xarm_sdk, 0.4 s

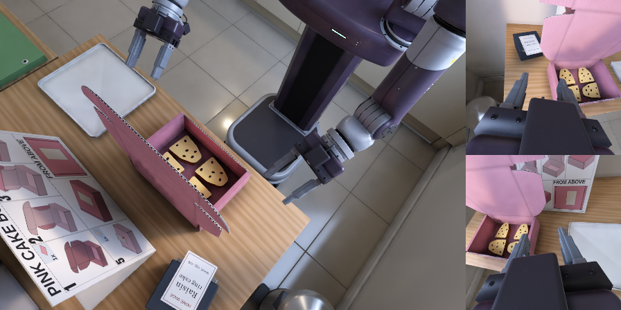R 554 -199 216, 80 25 -54, 29 -96 -1, 56. L 550 214 216, 81 -22 -54, -26 -96 0, 56. Base. Camera 794 222 782, -36 -20 -91, -67 73 11
right.set_servo_cartesian([554.4, -198.9, 216.3, -178.4, -57.2, 15.3])
right.set_gripper_position(503)
left.set_servo_cartesian([550.0, 213.7, 215.9, 179.8, -57.1, -15.1])
left.set_gripper_position(506)
base.move(0.0, 0.0, 0.0)

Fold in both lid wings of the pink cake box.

right.set_servo_cartesian([622.6, -189.0, 237.7, -178.5, -58.8, 31.9])
right.set_gripper_position(549)
left.set_servo_cartesian([617.6, 206.0, 237.1, 179.7, -58.7, -31.7])
left.set_gripper_position(551)
base.move(-0.1, 0.0, 0.0)
